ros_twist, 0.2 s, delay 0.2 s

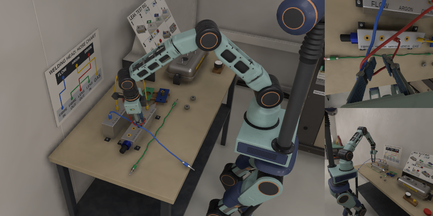R 520 170 119, -9 -23 -97, 32 -93 19, 33. Base. Camera -39 1266 1204, 30 -72 -63, -92 -39 0

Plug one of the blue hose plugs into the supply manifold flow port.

twist: {linear: {x: 0.117, y: -0.115, z: 0.095}, angular: {x: -0.07, y: -0.31, z: 0.08}}
gripper: {position: 0.016}
cmd_vel: {linear: {x: 0.000, y: 0.000}, angular: {z: 0.00}}
